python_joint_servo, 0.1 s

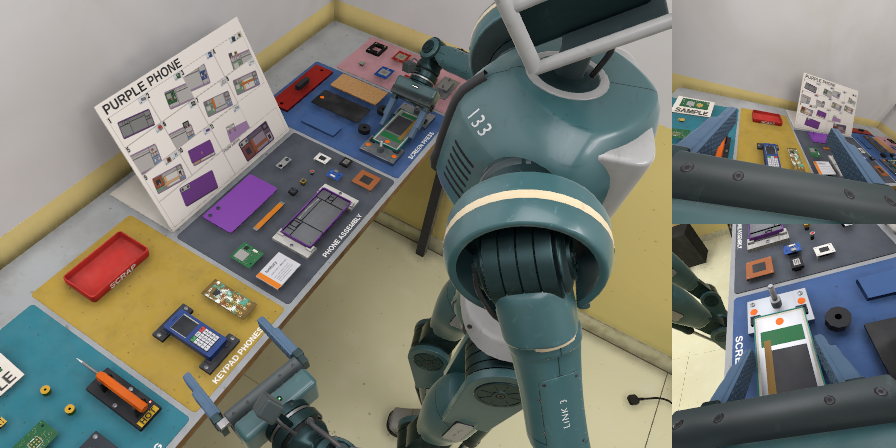R joints -14 42 35 55 86 -100 59, 242 -522 29, 27 71 -65, 93 -36 0, 72. L joints -30 23 32 123 -72 51 -62, 379 309 268, 80 -59 -7, -58 -80 12, 110. Torso joints 509. Base. Camera 197 677 993, 10 -65 -75, -97 -22 6
right.servo_j([-0.245, 0.729, 0.607, 0.964, 1.508, -1.741, 1.034])
right.gripper.move(0.072)
left.servo_j([-0.517, 0.399, 0.563, 2.142, -1.260, 0.893, -1.088])
left.gripper.move(0.110)
torso.move(0.509)
base.move(0.000, 0.000, 0.000)

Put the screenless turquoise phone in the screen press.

right.gripper.move(0.087)
